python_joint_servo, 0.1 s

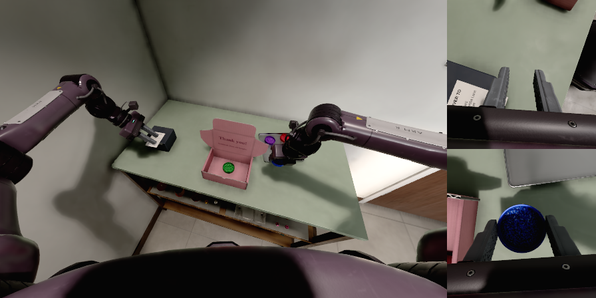R joints 89 63 -98 120 -72 -22 148, 471 -246 135, 35 -2 -94, -6 -100 0, 58. L joints 81 48 -81 56 -83 29 8, 579 287 163, 0 -57 -82, -100 0 0, 30. Torso joints 758. Base. Head -2 52. Camera 131 -3 652, 61 -2 -79, -3 -100 0
right.servo_j([1.562, 1.102, -1.715, 2.100, -1.254, -0.389, 2.582])
right.gripper.move(0.058)
left.servo_j([1.420, 0.836, -1.422, 0.977, -1.453, 0.502, 0.145])
left.gripper.move(0.030)
torso.move(0.758)
base.move(0.000, 0.000, 0.000)
head.move(-0.034, 0.909)

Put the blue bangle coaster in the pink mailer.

right.servo_j([1.542, 0.955, -1.689, 2.121, -1.323, -0.409, 2.735])
right.gripper.move(0.054)
left.servo_j([1.417, 0.834, -1.423, 0.972, -1.451, 0.503, 0.143])
torso.move(0.761)
